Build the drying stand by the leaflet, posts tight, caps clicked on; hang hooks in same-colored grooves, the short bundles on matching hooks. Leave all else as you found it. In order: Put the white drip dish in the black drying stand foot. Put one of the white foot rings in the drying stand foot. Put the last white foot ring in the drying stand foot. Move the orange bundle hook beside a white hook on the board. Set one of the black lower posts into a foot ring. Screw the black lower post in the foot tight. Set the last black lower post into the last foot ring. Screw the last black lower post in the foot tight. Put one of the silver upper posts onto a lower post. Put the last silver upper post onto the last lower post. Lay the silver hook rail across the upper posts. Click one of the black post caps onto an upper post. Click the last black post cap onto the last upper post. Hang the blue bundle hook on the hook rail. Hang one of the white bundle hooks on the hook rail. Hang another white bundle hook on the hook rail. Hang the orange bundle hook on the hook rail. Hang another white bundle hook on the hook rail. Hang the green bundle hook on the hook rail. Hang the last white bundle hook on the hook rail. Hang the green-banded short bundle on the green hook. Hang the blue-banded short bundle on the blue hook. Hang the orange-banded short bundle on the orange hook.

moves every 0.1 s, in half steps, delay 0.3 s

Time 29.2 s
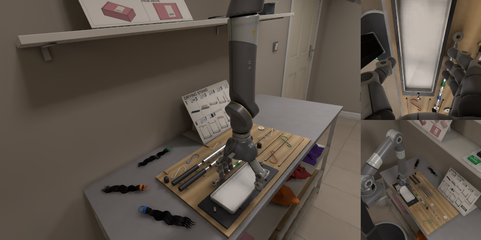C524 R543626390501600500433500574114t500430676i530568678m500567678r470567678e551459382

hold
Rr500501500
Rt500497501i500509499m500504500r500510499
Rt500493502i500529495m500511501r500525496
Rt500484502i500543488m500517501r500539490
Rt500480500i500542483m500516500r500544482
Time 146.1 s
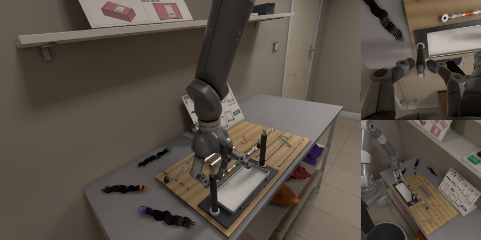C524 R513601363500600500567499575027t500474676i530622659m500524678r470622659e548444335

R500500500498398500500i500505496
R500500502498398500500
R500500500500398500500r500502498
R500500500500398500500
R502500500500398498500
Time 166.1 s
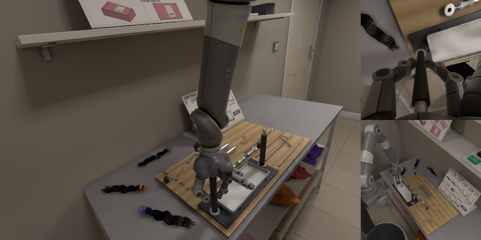C524 R513620363500600501593500537016t500479675i530620661m500518677r470618662e538459338

R500520500498522500500i500492506r500498501
R502520500500542500500i500492505r500499500e493516495
R502520500500550500500i500492505e491518493
R502520500498550500500i500492505r500495503e489520489
R500520500500552500500i500492505r500493504e490520485
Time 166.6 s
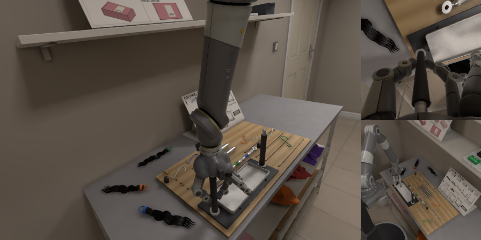C524 R513620363500600501598500522015t500480675i530610668m500518677r470608670e538459336

R500520500500552500500
R500520500498546500500
R500520500500538500500r500496502
R500520500500534500500
R500520500498530500500
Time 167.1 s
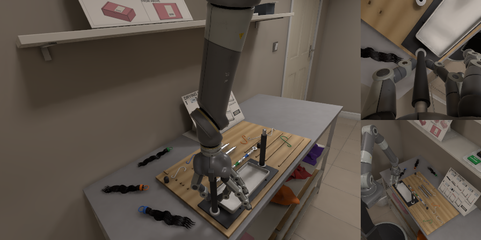C524 R513620363500600500597500475015t500480675i530600675m500518677r470602673e537461330

R500520500500528500500r500497501
R500520500500530500500
R500520498498530500500
R498520498498528500500r500498501
R498520498498518500500
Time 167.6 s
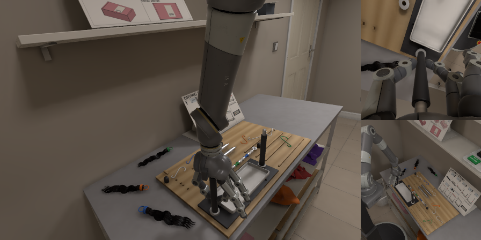C524 R514620363500600501585500447015t500480675i530600675m500518677r470597676e537463325

hold
hold
R498518498t500514494m500476490
R498516498t500505498m500492497
R498514498t500499500m500501500
R498512498t500498500m500502500
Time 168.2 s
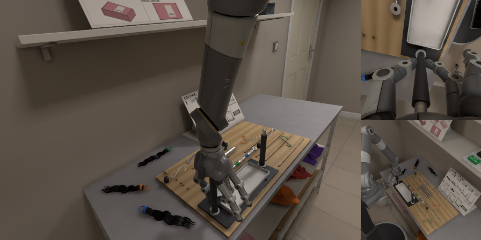C524 R514620363501600501580500439016t500479675i530600675m500519678r470595676e537464323

R498508498t500497500m500503500
R498502498t500496500m500503500
R500488498t500494500i500512493m500505500r500515492
R500472500i500515491m500504500r500519489
R500452500t500497500i500514491r500519489
R500436500i500509493r500515489
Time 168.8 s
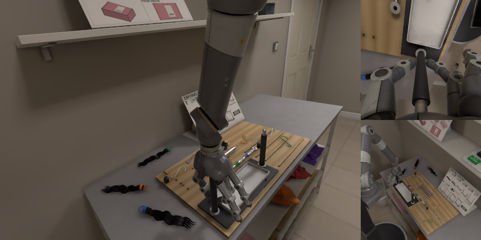C524 R513619363500600500579500439025t500475675i530602674m500523678r470597675e537462323

R500424500i500506495r500512491
R500418500i500505496r500505495
R500418500i500506495r500508493
R502426500r500505496
R500444500i500505496
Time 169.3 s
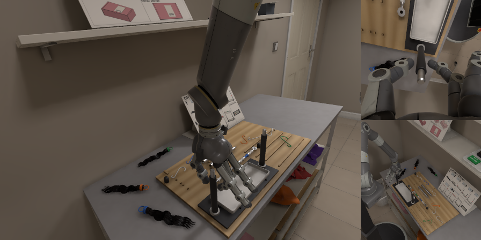C524 R513598363500600500579500439031t500472676i530616665m500526678r470619662e546450318

R500462500i500505496r500502498
R500482500i500505496
Ri500505495
hold
Ri500504496
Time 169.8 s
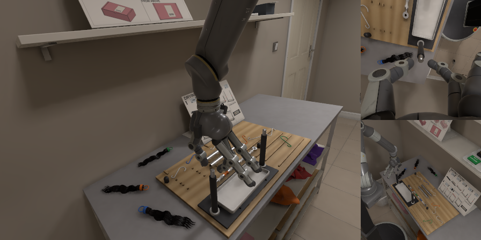C524 R514587363500600500579500439031t500472676i530621660m500526678r470624657e554441314

R501500504500498502500t500502500i500504496m500498500
R512502518497482504500t500503499i500504497m500494498r500499501
R522504533495464505500t500502500i500504496m500498500r500500499
R530506546495452507500t500504499i500503497m500494498r500499501
R535506553495444509500t500500501i500502498m500501501r500501499
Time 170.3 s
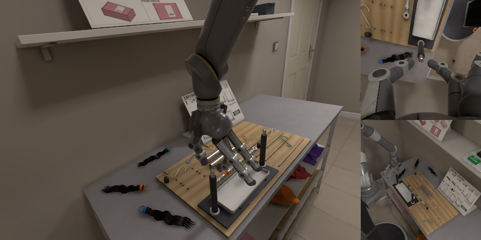C524 R515587365499600499585500447026t500474675i530622660m500523677r470624657e554441317

R535508555494442511500t500502500i500500501m500496499r500499501
R531510555494444511500t500499501i500501499m500503501r500501500
R527510554496446514500m500502501
R527512554496446514500
R523516555498444514500i500504496
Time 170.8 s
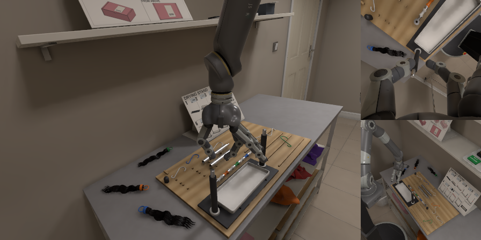C524 R523589378492599493599507492022t500475675i530624657m500521677r470624658e557435344

R517520557500444516500i500503497e527512604
R513522558500444516500e531518603
R506526563500442518500
R501534569501440520500
R497538572503436523500i500503497
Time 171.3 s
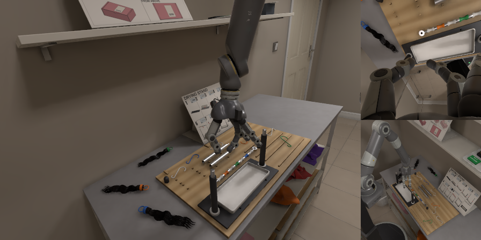C524 R528594394484598486588520544026t500474676i530621661m500523678r470624658e564437372

R494544580507430525500
R491550588508424529500
R492554592510420534500i500503497
R494556594511418538500i500503497
R496558590515418540500i500506494
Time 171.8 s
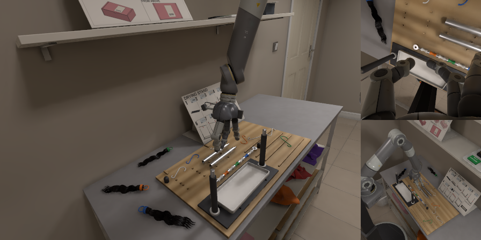C524 R526607417475594475528532591026t500474676i530619662m500523678r470624658e573451401

R499558587517422543500
R502552579517430539500
R503546567518440535500
R502534549512456528500
R502524533510472519500
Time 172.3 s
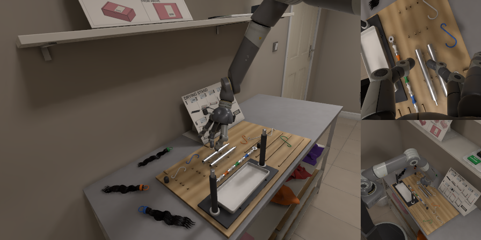C524 R526622441464586465450514585026t500474676i530619662m500523678r470624658e590479425

R500512516507486511500
hold
R498500498500500500500
hold
R500500500
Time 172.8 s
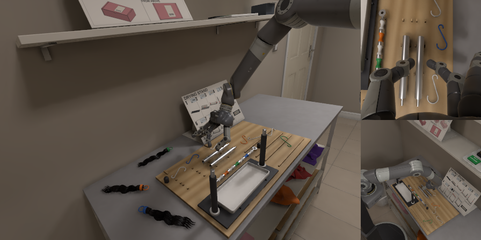C524 R526626447460584462433502574026t500474676i530619662m500523678r470624658e597491430

R500502500
R498516498
R495532493
R495540495
R498538498
R500528500
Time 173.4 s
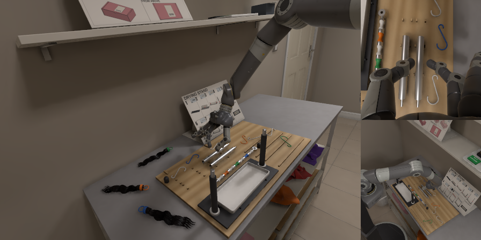C524 R526629446460584462433502574026t500474676i530619662m500523678r470624658e596494430

R500516500
R502508498
hold
hold
Rt500505500m500495500
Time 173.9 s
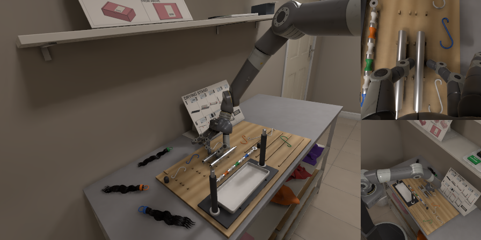C524 R525636446460584462433502574026t500474676i530619662m500523678r470624658e595499431

R500504500
hold
R500504500t500501499m500494499
R500504502502500498500m500494500
Rm500495500
Rt500505499i500505495m500495498
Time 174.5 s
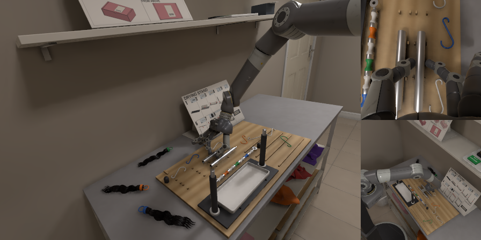C524 R525636446461584462433502574019t500476676i530619662m500519678r470624658e595499430

Rt500512497i500502498m500488495r500497503
Rt500517494i500498502m500481491r500493506
Rt500517494i500495504m500481491r500490508
Ri500494504r500491507
Ri500494504r500492506
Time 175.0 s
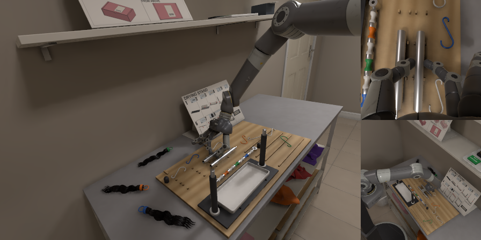C524 R525636446461584462433502574015t500477676i530616664m500515677r470620661e595499430

Ri500494504r500492505
Ri500492505r500492505
hold
R500496500i500495503m500482492r500492505
R500476498i500496502r500492505
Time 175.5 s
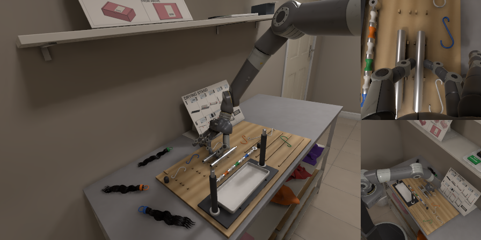C524 R525636446461584463433502574015t500477676i530608670m500515677r470612667e595499430

R503458496
R505452495503500496500t500514495i500497501m500483493r500492504
R508450487509500491500t500512496i500497501m500486495r500494503
R513444476516500484500t500513495i500496502m500484493r500494503
R519436464521498475500t500514495i500496502m500481492r500495502e454384448
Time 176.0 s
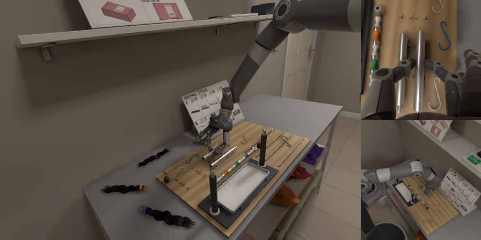C524 R526627445462586465433502575015t500478676i530600674m500516677r470602673e595491430

R524432455528498467500t500515494i500496502m500480491r500496502e437376425
R527430451533498464500r500496501e424376403
R528432453533498464500r500498501e420392391
R530436460531498466500e422414385
R531438464531498466500e427430379
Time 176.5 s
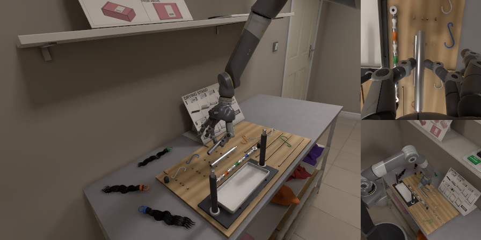C524 R532612436483597485433500575015t500478676i530596676m500516677r470596676e583460413

R534436470531496464500e437442379
R540436473531498464500e447454384
R544434473533498462500e458462392
R554428473538498457500e469468399
R564424472542498453500e477476412
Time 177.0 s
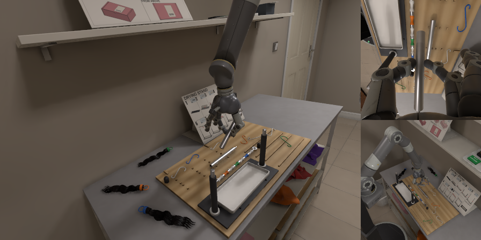C524 R542594427513598514432499574015t500478675i530595676m500516677r470595676e567441383

R569426469543498451500e474488420
R569434463543498451500e462504418
R565446462540498457500
R555458465535500462500
R537480477524500473500
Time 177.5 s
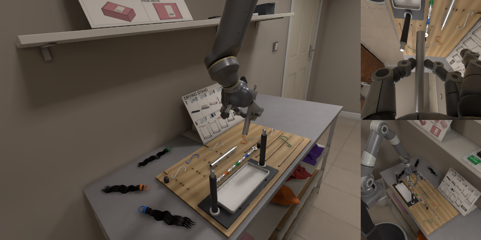C524 R561574419548574546431500572015t500478675i530595676m500516677r470595676e561434359

R517506492512500485500
R506512499t500513495i500499500m500482492
R500506500503500496500t500509497m500488496r500499500
R500500500t500507498m500492497
hold
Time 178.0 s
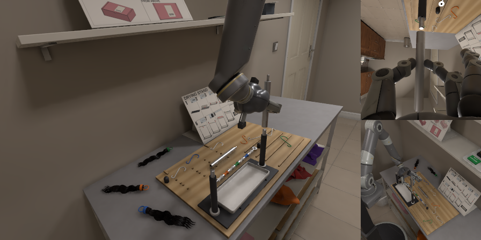C524 R570570414560554558431500572015t500478675i530595677m500516677r470595676e553440349

Rr500501500
R502502502t500507498
R504506503502502500500
R502510502
R500510500
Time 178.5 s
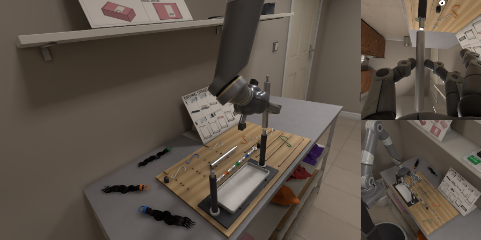C524 R570571414561553559431500572016t500478676i530594677m500517678r470595676e552441349

R500510500
R500510500m500490496
R500510500t500509497i500501500m500487495
R500508500t500510496m500485494
R500508500t500512495m500483493
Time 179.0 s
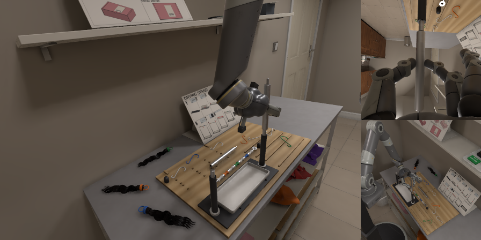C524 R570574414561553559431499572016t500478676i530594677m500517678r470595677e550443350

R500510500t500513495m500481492
R500510500t500514495m500479491
R500510500
R500510498
R500508498
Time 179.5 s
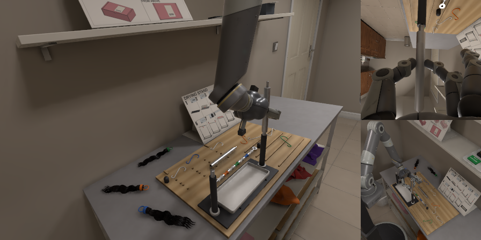C524 R570576414561553559431499572015t500479675i530595676m500517678r470595677e548446350

R500508500
R500510500
R500510500
R500510500
hold
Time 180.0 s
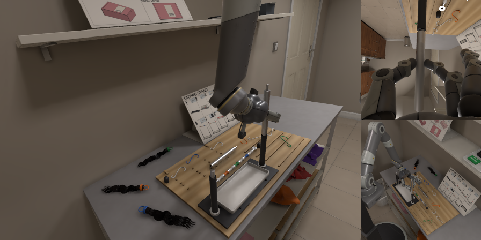C524 R570579414561553559431499572015t500479675i530595676m500517678r470595677e546448350

R500500500
hold
hold
hold
hold
hold
